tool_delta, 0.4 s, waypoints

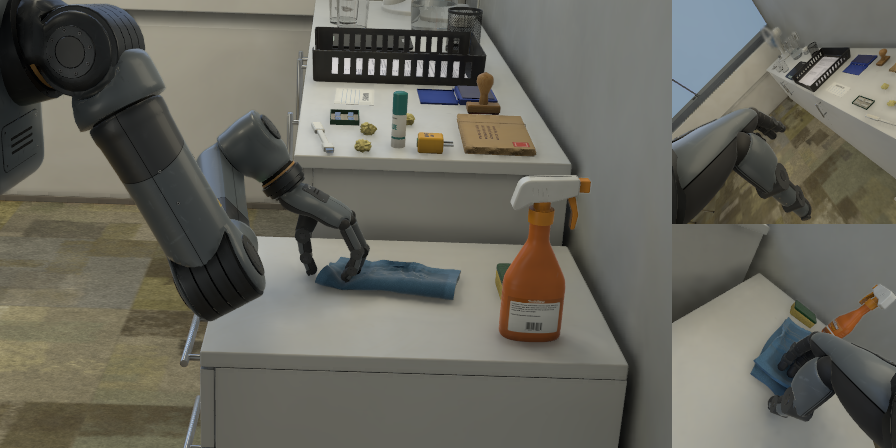R 12 634 1537, 6 100 -2, 98 -7 -16, 40, tips 17 19 124, 26 75 124, 6 75 125, -15 75 121. L -307 154 1785, 0 100 0, -17 0 -99, 96, tips 17 13 122, 29 -106 123, 6 -107 125, -18 -107 121. Camera 654, 1 35 94, 100 -3 0

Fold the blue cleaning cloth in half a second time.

R500499509500500501501t501501500i500499500m500500500r500499500 L500500500
